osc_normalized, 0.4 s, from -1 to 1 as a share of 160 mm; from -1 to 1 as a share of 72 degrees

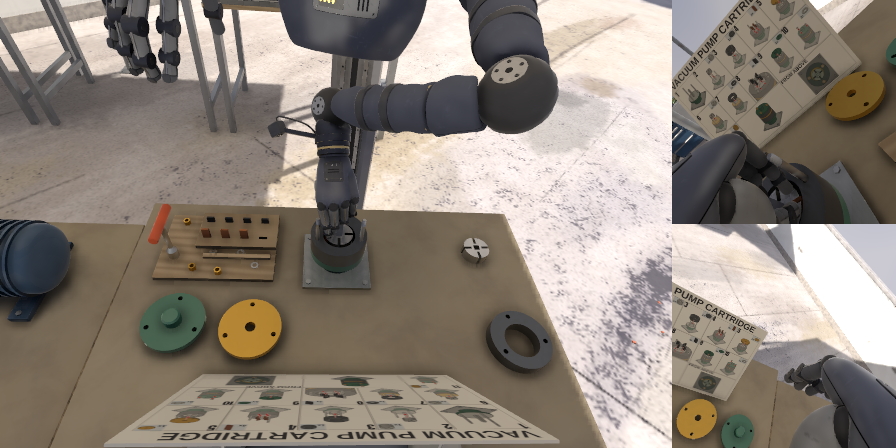R 510 -85 1316, 0 0 -100, 100 0 0, 96, tips 15 -12 123, 21 106 124, 4 106 125, -13 107 122, -28 104 102. L 406 55 951, 10 11 -99, -95 -27 -13, 0, tips 15 -37 123, 15 -61 126, 7 -44 66, -10 -41 59, -22 -40 54. Base. Camera 864 145 1490, -65 -11 -75, -23 97 6

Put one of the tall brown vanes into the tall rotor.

[0.000, 0.000, 0.000, 0.000, 0.000, 0.000, -1.00, 0.000, 0.000, 0.000, 0.000, 0.000, 0.000, 0.000, 0.000, 0.000, 0.000, 0.000, 0.000, 0.000, 0.000, 0.000, 0.001, 0.000, 0.128, 0.000, 0.000, 0.000, 0.88, 0.000, 0.009, -0.002, 0.000, 0.000, 0.000, 0.000, 0.000, 0.013, -0.002, -0.001, 0.012, -0.003, -0.004, 0.009, 0.000, 0.000, 0.000]
